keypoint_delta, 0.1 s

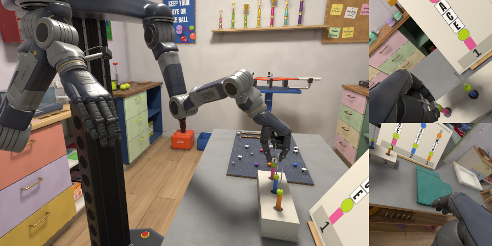R -189 163 500, 0 100 0, 75 0 -66, 96, tips 15 -12 123, 21 106 124, 4 106 125, -13 107 122, -28 104 102. L 255 289 637, 0 100 0, -96 0 29, 3, tips 15 -35 125, 15 -62 125, 7 -44 73, -10 -40 64, -21 -39 58. Base. Camera 412, 0 28 96, 100 2 0

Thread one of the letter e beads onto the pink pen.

R500500500500500500500500500 L500503501504499497496499499t500499500i500502499m500500500r500500500l500500500 B500500500
